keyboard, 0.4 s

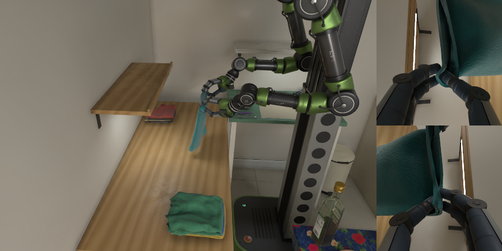R 87 578 1330, -85 17 -50, -15 -99 -8, 0, tips 0 -9 146, 12 8 148, -12 7 147. L 70 578 1163, -82 17 55, 14 99 -9, 0, tips 0 9 146, 12 -6 147, -12 -5 148. Base. Camera 891, 0 51 86, 100 1 0

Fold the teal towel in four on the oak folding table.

-
